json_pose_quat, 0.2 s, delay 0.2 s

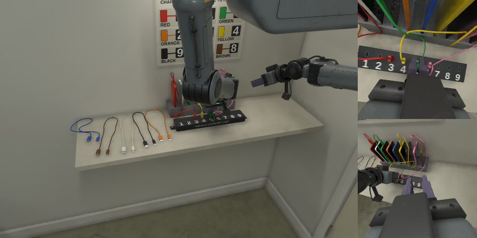R 364 -175 1004, 76 27 -59, 34 -94 0, 26. L 438 0 847, 50 0 -87, 0 -100 0, 7. Base. Camera -553 434 1514, 80 -23 -56, -27 -96 1
{"right": {"position": [0.364, -0.175, 1.004], "rotation": [0.076, -0.879, -0.154, -0.445], "gripper": 0.026}, "left": {"position": [0.438, 0.000, 0.847], "rotation": [0.002, 0.966, -0.001, 0.257], "gripper": 0.007}, "base": [0.000, 0.000, 0.000]}

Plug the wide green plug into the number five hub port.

{"right": {"position": [0.364, -0.174, 1.004]}, "left": {"position": [0.437, 0.001, 0.839], "rotation": [0.002, 0.966, -0.001, 0.258], "gripper": 0.000}}
